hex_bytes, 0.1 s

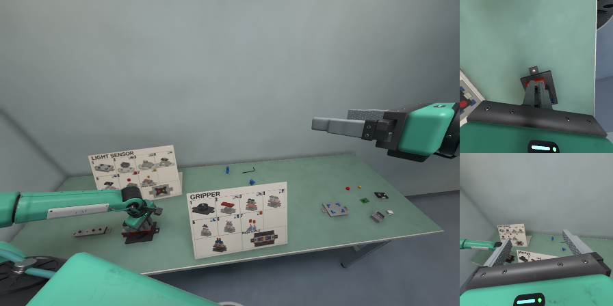R 201 131 256, -51 32 80, 86 11 51, 110. L -371 703 330, -1 100 0, -33 0 -94, 8. Base. Head 15 40. Camera 1638, 0 64 77, 100 0 0

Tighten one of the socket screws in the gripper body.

8008008008008008000008008008007FD80577DCC2800800800800800
